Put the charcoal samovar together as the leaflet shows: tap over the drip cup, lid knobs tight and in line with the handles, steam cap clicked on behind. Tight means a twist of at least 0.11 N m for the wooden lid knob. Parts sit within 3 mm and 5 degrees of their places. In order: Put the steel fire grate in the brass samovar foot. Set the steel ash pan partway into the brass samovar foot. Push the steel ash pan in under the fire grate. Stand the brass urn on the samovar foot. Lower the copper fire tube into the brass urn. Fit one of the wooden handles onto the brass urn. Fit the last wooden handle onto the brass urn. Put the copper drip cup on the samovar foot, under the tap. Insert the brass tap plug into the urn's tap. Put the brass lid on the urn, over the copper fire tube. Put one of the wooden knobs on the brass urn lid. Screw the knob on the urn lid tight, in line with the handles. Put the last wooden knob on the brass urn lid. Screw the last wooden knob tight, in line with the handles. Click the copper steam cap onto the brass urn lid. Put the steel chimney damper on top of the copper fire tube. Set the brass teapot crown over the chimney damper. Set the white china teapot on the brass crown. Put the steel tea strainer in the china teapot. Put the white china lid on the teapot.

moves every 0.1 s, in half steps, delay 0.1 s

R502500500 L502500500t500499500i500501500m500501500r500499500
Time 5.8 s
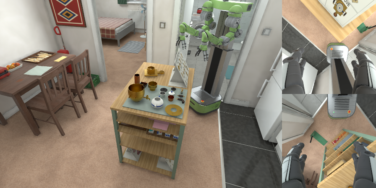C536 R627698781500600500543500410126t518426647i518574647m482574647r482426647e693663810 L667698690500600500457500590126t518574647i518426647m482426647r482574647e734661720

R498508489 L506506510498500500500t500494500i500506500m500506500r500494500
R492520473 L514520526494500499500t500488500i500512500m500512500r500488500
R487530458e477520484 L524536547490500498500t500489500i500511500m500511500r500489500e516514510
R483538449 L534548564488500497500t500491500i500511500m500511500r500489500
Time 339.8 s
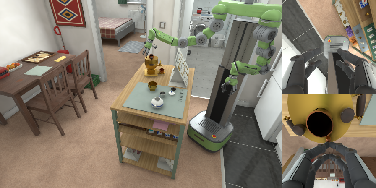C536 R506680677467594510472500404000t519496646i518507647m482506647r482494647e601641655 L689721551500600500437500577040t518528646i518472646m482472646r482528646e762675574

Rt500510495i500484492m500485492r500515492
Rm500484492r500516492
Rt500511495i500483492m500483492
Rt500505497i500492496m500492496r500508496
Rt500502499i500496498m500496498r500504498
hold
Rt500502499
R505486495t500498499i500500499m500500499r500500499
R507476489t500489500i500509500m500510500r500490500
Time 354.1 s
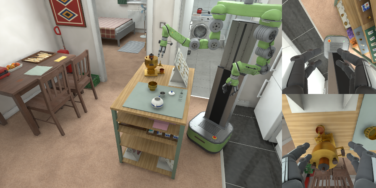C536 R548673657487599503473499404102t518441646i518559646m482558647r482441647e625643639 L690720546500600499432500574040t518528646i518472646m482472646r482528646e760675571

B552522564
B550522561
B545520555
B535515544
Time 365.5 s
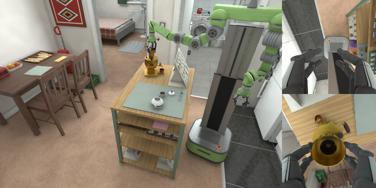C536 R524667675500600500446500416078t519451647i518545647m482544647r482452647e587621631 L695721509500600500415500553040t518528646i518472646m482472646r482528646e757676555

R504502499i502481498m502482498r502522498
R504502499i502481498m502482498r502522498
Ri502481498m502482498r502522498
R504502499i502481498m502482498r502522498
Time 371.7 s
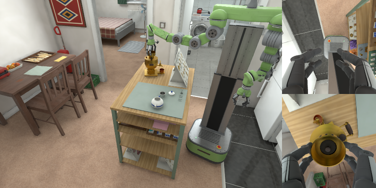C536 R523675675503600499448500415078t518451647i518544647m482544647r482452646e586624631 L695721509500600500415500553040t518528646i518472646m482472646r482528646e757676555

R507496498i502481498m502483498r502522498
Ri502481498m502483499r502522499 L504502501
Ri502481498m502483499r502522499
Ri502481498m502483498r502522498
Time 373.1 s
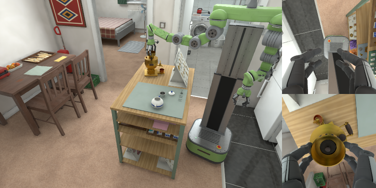C536 R523675675503600499448500415081t519449647i518546647m482545647r482450647e586624631 L695721509500600500415500553040t518528646i518472646m482472646r482528646e757676555

Rt500498500i500503500m500503500r500498500
Rt500494500i500510500m500511500r500492500
Rt500496500i500509500m500509500r500494500
Rt500498500r500497500
hold
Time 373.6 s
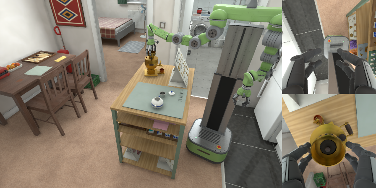C536 R523675675503600498448500415095t519443647i518554647m482554647r482444647e585624631 L695721509500600500415500553040t518528646i518472646m482472646r482528646e757676555

hold
hold
R507488498
R509472498
R509460488500498500500t500495500i500506500m500506500r500495500
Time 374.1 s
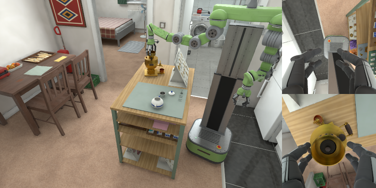C536 R523672675503600499448500415096t519444647i518556647m482555647r482444647e585622631 L695721509500600500415500553040t518528646i518472646m482472646r482528646e757676555

R510464474502492500500t500489500i500511500m500512500r500489500
R511472447502484499500i500511500m500511500r500489500
R511482418502476499500t500494500
R513492396502470499500
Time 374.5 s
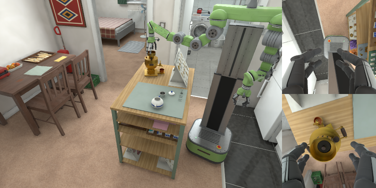C536 R524667668503600500454502411118t519433647i518567647m482567647r482433647e587622628 L695721510500600500415500553040t518528646i518472646m482472646r482528646e757676555

R512504388502466499500e514518431
R512514388502464499500e516512432 Le493502486
R512522390500462498500
R512532390499462498500
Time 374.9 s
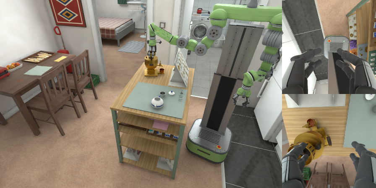C536 R525668642502600504480504402121t519432647i518568647m482568647r482431647e594627610 L695721509500600500415500553040t518528646i518472646m482472646r482528646e757675555

R510534391498462500500
R510538391498462500500
R509540393498462500500
R509542393498462500500
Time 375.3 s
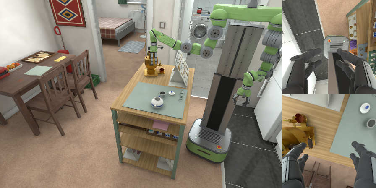C536 R526675623501600504504504400121t519432647i518568647m482568647r482432647e598632602 L695721509500600500415500553040t518528646i518472646m482472646r482528646e757675555

R511542394498462500500
R511540394498462501500
R511542394496462501500
R511542396496460499500
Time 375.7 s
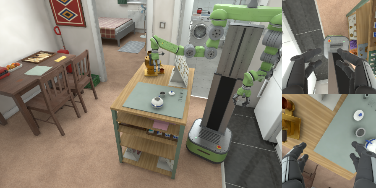C536 R527685598500600504534503406121t519432647i518568647m482568647r482432647e604641590 L695721509500600500415500553040t518528646i518472646m482472646r482528646e757675555

R509540395498462500500
R509542395498462500500
R511542396498462501500
R510540398498462501500
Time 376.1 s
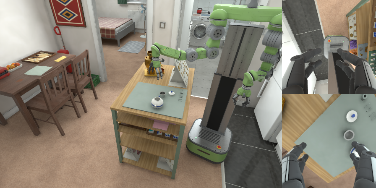C536 R528692579500600503556502417121t519432647i518568647m482568647r482432647e605644584 L695721509500600500415500553040t518528646i518472646m482472646r482528646e757675555

R511540396496462501500
R509540395496462499500
R511540396498462500500
R509538395498462501500
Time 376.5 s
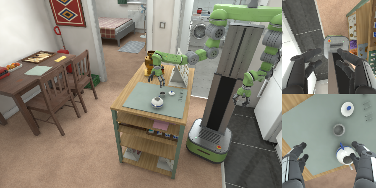C536 R529701557500600502576501435121t519432647i518568647m482568647r482432647e605649577 L695721509500600500415500553040t518528646i518472646m482472646r482528646e757675555

R508540397498462501500
R509536403496464501500
R508532416496468501500
R507524436498476501500
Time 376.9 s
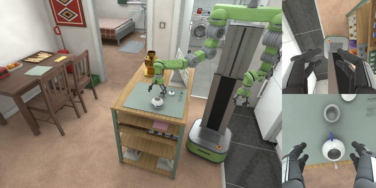C536 R530709536500600501590500457121t519432647i518568647m482568647r482432647e603650568 L695721509500600500415500553040t518528646i518472646m482472646r482528646e757675555

R507516454498484501500
R507508473498490501500
R505502489
hold
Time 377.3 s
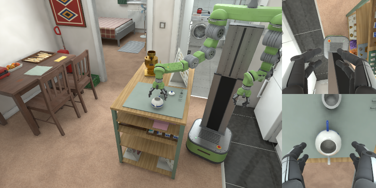C536 R530713527500600500595500468121t519432647i518568647m482568647r482432647e601650563 L695721509500600500415500553040t518528646i518472646m482472646r482528646e758675555

R503498503500500500500
hold
hold
R501520504
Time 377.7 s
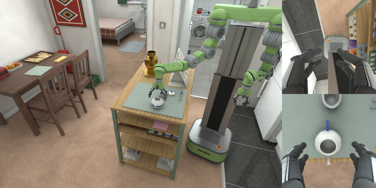C536 R530713527500600500595500468121t519432647i518568647m482568647r482432647e601650563 L695721509500600500415500553040t518528646i518472646m482472646r482528646e757675555

R499542506
R501558506
R503560503t500503500i500498500m500498500r500502500
R506554501t500508500i500492500m500492500r500508500
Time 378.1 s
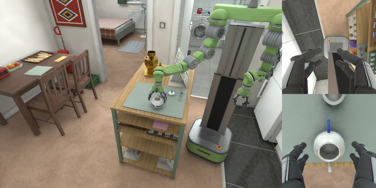C536 R530723527501600500595500468119t519433647i518568647m482567647r482432647e600653563 L695721509500600500415500553040t518528646i518472646m482472646r482528646e757675555

R506540501t500511500i500489500m500489500r500511500
R504520501t500509500i500489500m500489500r500511500
Rt500506500i500489500m500489500r500511500
Rt500504500i500490500m500496500r500510500
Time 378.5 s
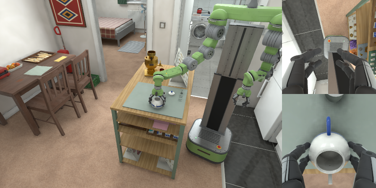C536 R529729527500600500595500468097t519444647i518557647m482556647r482444647e600655563 L695721509500600500415500553040t518528646i518472646m482472646r482528646e757675555

R505498503i500502500m500502500r500499500
Rt500503501i500488501m500487501r500513501
Rt500512501i500473499m500471499r500527499
Rt500521500i500461495m500460495r500538495
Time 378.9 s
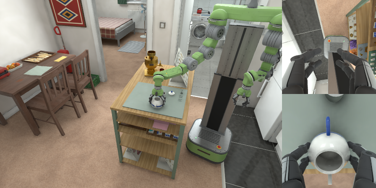C536 R530729527500600500595500468093t519445647i518554647m482554647r482446647e600655563 L695721509500600500415500553040t518528646i518472646m482472646r482528646e758675555

Ri500464496m500464496
Ri500466496r500538495
Rm500466496
R503498503
R503496505
hold
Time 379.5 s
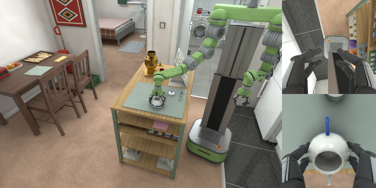C536 R529729527500600500595500468090t519446647i518552647m482551647r482447647e600655563 L695721509500600500415500553040t518528646i518472646m482472646r482528646e758675555

hold
hold
R504478509500498500500
R503458521
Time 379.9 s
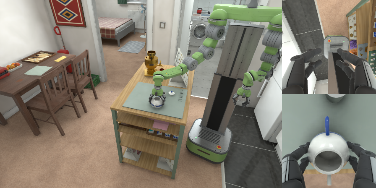C536 R529728528500600500595500468090t519446647i518552647m482551647r482447647e600655563 L695721509500600500415500553040t518528646i518472646m482472646r482528646e758675555

R503442548500496502500
R503436575500496500500
R500436593500494500500
R499438600e496476536 Le489510485
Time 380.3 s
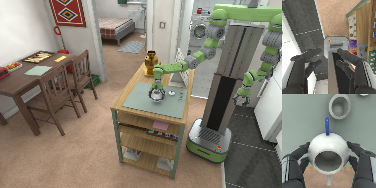C536 R529716541499600499596500471090t519446647i518552647m482551647r482447647e603654570 L695721509500600500415500553040t518528646i518472646m482472646r482528646e758675555

R500444605502494499500
R500444605502494499500
R500446605502494499500
R502446605502494499500
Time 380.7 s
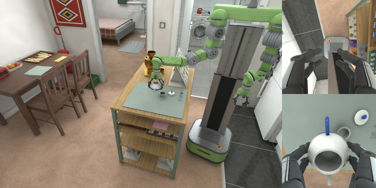C536 R528706559499600499597500474090t519446647i518552647m482551647r482447647e605650576 L695721509500600500415500553040t518528646i518472646m482472646r482528646e757676555

R501446607500494498500
R501446607500494498500
R499446607502494500500
R500446605502492500500
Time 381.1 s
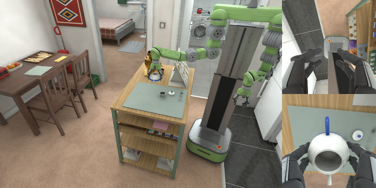C536 R527694583500600499598500479090t519446647i518552647m482551647r482447647e606644586 L695721509500600500415500553040t518528646i518472646m482472646r482528646e757676555

R500446605
R502446605502494499500
R502448605502494500500
R502446605502494500500
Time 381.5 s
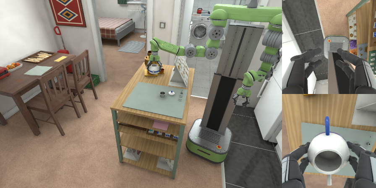C536 R526685602500600500599500483090t519446647i518552647m482551647r482447647e604638591 L695721509500600500415500553040t518528646i518472646m482472646r482528646e757676555

R502446605500494500500
R500446605500494500500
R500448605502494500500
R502450605502494500500
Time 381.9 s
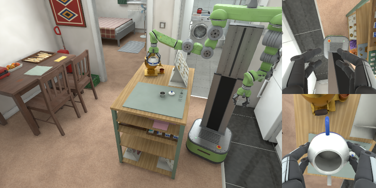C536 R525673626500600500599500488090t519446647i518552647m482551647r482447647e599627603 L695721509500600500415500553040t518528646i518472646m482472646r482528646e757676555

R502452605502494500500
R502452605502494500500e458468556
R502456605502494500500e457472560
R503462608501494502500e458474564
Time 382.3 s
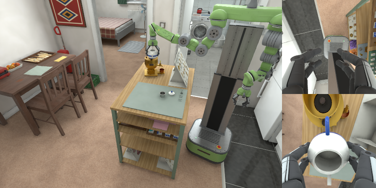C536 R525664648501600500600499493090t519446647i518552647m482551647r482447647e593620614 L695721509500600500415500553040t518528646i518472646m482472646r482528646e757676555

R503470608500494502500e460470564
R502480603500494502500
R503490589
R503498573501498502500
